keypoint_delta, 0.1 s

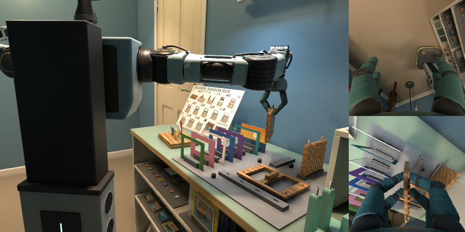R 404 164 891, 1 100 0, 86 -1 -52, 7, tips 19 -12 131, 19 12 131, -19 12 131, -19 -12 130. L -661 70 1076, 0 100 0, 100 0 -8, 112, tips 19 66 131, 19 -66 131, -19 -66 131, -19 66 131. Base. Camera 1203, 0 21 98, 100 -2 0

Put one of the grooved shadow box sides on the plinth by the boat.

R450474520501499489493500509t500511495i500483492m500485493r500514493 L500500500500500500500500500 B500500500
